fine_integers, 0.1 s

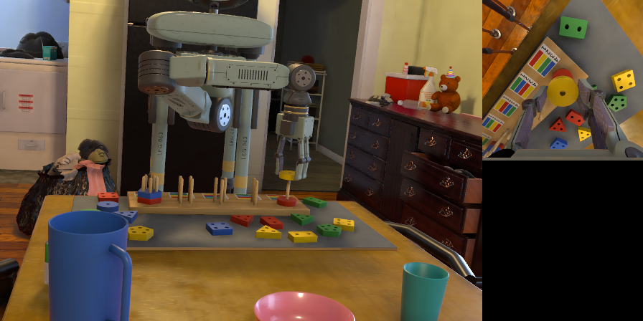R 545 183 120, 0 0 -100, 71 71 0, 52. Base. Camera 2036 -239 451, -96 19 -20, 17 98 8
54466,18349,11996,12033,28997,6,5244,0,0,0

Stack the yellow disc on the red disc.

54465,18349,11696,12031,28987,16,4442,-3,2,0
